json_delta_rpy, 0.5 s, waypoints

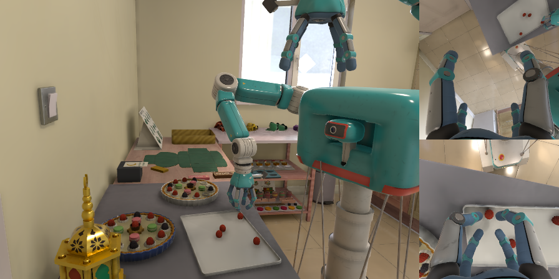R 373 -191 819, 0 1 -100, 83 56 1, 35, tips 0 -24 123, 24 0 123, 0 24 124, -24 0 124. L 523 220 1296, 0 0 -100, 0 -100 0, 126, tips 0 73 123, 73 0 123, 0 -73 123, -73 0 123. Base. Camera 952 605 1272, -47 -85 -21, -88 48 2

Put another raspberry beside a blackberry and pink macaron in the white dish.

{"right": {"position": {"x": -0.7, "y": -0.4, "z": -14.3}, "grip": 0.23, "thumb": {"thumb_x": 0.0, "thumb_y": 5.0, "thumb_z": 0.0}, "index": {"index_x": -5.0, "index_y": 0.0, "index_z": 0.0}, "middle": {"middle_x": 0.0, "middle_y": -6.0, "middle_z": 0.0}, "ring": {"ring_x": 6.0, "ring_y": 0.0, "ring_z": 0.0}}, "left": {"position": {"x": -0.1, "y": -0.1, "z": 0.0}}}
